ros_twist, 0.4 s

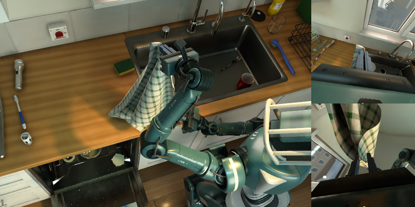R 356 295 1101, 43 75 50, -87 50 0, 23. L 412 367 1469, 90 13 -41, 12 -99 -5, 2. Camera -150 671 2241, 43 -24 -87, -33 -94 9

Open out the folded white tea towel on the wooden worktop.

right_twist: {linear: {x: -0.003, y: 0.001, z: 0.001}, angular: {x: 0.00, y: 0.00, z: 0.00}}
right_gripper: {position: 0.000}
left_twist: {linear: {x: 0.000, y: 0.000, z: 0.000}, angular: {x: 0.00, y: 0.00, z: 0.00}}
left_gripper: {position: 0.000}
